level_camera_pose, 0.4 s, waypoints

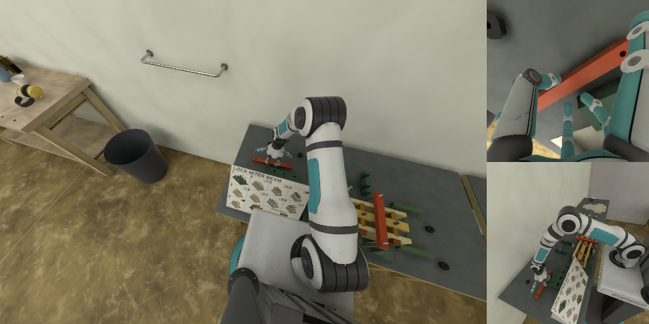R 188 898 541, 0 100 0, -24 0 -97, 46, tips 0 -32 147, 112 -36 129, 18 25 147, -18 25 147, -113 -37 129. Base. Camera 949, 0 86 50, 100 0 0
R547724385500600500476500403046t500500500i500500500m500500500r500500500l500500500 B500500500

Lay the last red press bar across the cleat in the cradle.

R547732385500600500476500403047i501500500
